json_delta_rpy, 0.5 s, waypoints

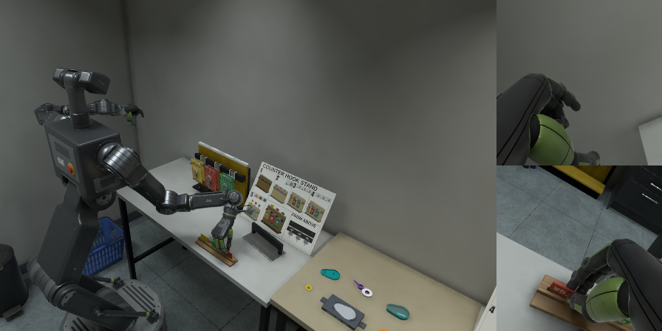R 307 -502 813, 0 -22 -98, -100 2 0, 0, tips 15 41 124, 23 54 125, 7 54 125, -10 40 62, -21 40 56. L 474 328 1123, 50 7 -86, -86 -12 -50, 38, tips 15 -10 124, 15 -83 126, 6 -44 74, -10 -41 66, -21 -39 59. Base. Camera -524 -1249 1829, 69 55 -47, 64 -77 5

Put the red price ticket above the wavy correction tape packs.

{"right": {"position": {"x": 0.2, "y": -0.3, "z": 16.6}, "rotation": {"roll": 0.1, "pitch": -0.1, "yaw": -0.4}, "thumb": {"thumb_x": 1.9, "thumb_y": 16.4, "thumb_z": -6.7}, "index": {"index_x": -1.6, "index_y": -7.4, "index_z": -3.2}, "middle": {"middle_x": -1.1, "middle_y": -9.9, "middle_z": -5.0}, "ring": {"ring_x": 0.1, "ring_y": 0.4, "ring_z": -4.2}, "little": {"little_x": -0.3, "little_y": 1.0, "little_z": -3.6}}, "left": {"position": {"x": 0.5, "y": 0.4, "z": -0.3}, "thumb": {"thumb_x": -0.1, "thumb_y": -0.1, "thumb_z": 0.0}, "index": {"index_x": 0.0, "index_y": 0.1, "index_z": 0.0}, "middle": {"middle_x": 0.0, "middle_y": -0.1, "middle_z": -0.2}, "ring": {"ring_x": 0.0, "ring_y": -0.1, "ring_z": -0.3}, "little": {"little_x": 0.6, "little_y": 0.0, "little_z": -0.8}}, "base": {"forward": -0.4, "left": 0.0, "turn_left": 0.0}}
